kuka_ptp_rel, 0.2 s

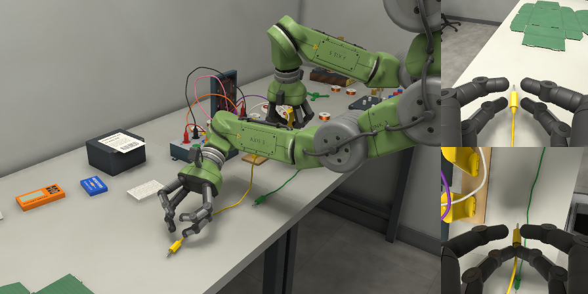R joints -33 -27 86 51 105 152 -42, 412 -36 127, 3 -20 -98, -99 -13 0, 12, tips 18 -14 131, 18 14 130, -18 7 143, -18 -6 143. L joints -7 -15 56 42 76 127 -31, 437 366 54, -15 86 -48, 99 17 0, 12, tips 18 14 131, 18 -14 130, -18 -16 146, -18 16 147. Torso joints 723. Base. Camera -45 869 560, 54 -72 -43, -80 -60 0

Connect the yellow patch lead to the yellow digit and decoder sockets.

R: PTP_REL {A1 -0.02, A2 -0.05, A3 0.03, A4 0.03, A5 -0.02, A6 0.01, A7 0.01}
L: PTP_REL {A1 -0.49, A2 2.29, A3 -3.41, A4 -1.32, A5 1.40, A6 -1.42, A7 3.26}
L: GRIP(12.0)
